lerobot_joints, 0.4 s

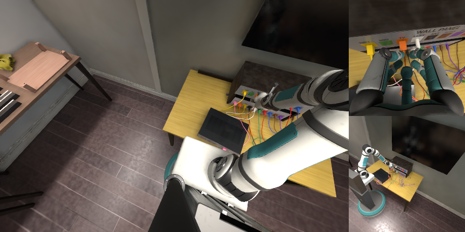R joints 17 20 129 -7 -9 142, 593 -161 976, 61 -17 -77, -72 -52 -46, 25, tips 0 -22 147, 21 -7 147, 11 15 147, 12 -17 93, -17 -6 147. Torso joints 714. Base. Camera -2 209 1637, 39 16 -91, 37 -93 0
{"j1.pos": 17.3, "j2.pos": 19.9, "j3.pos": 129.3, "j4.pos": -6.9, "j5.pos": -8.7, "j6.pos": 141.7, "grip.pos": 16, "thumb_x.pos": 0.0, "thumb_y.pos": -22.4, "thumb_z.pos": 146.8, "index_x.pos": 21.3, "index_y.pos": -6.8, "index_z.pos": 146.9, "middle_x.pos": 11.1, "middle_y.pos": 15.2, "middle_z.pos": 146.8, "ring_x.pos": 12.2, "ring_y.pos": -17.0, "ring_z.pos": 93.1, "little_x.pos": -17.0, "little_y.pos": -6.2, "little_z.pos": 146.6, "t1.pos": 713.5, "forward.pos": 0.0, "left.pos": 0.0, "turn_left.pos": 0.0}

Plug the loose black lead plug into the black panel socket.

{"j1.pos": 19.8, "j2.pos": 12.9, "j3.pos": 132.8, "j4.pos": 10.5, "j5.pos": 1.0, "j6.pos": 137.4, "grip.pos": 16, "thumb_x.pos": 0.0, "thumb_y.pos": -22.2, "thumb_z.pos": 146.7, "index_x.pos": 21.2, "index_y.pos": -6.8, "index_z.pos": 146.9, "middle_x.pos": 11.3, "middle_y.pos": 14.7, "middle_z.pos": 146.5, "ring_x.pos": 12.0, "ring_y.pos": -16.7, "ring_z.pos": 93.6, "little_x.pos": -17.2, "little_y.pos": -6.2, "little_z.pos": 146.5, "t1.pos": 713.6, "forward.pos": 0.3, "left.pos": 0.0, "turn_left.pos": 0.0}
